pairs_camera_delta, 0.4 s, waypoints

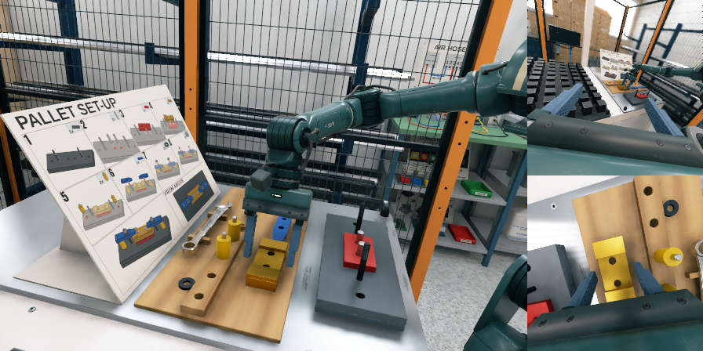R 10 137 582, -15 99 7, -97 -16 19, 66. L 361 123 14, -72 -25 65, 70 -24 68, 110. Base. Camera 376, 8 -93 -37

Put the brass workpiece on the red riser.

R: position x=-1 y=+11 z=+5 rotation rx=+0.0 ry=+0.0 rz=+0.1 | L: position x=+0 y=+0 z=+0
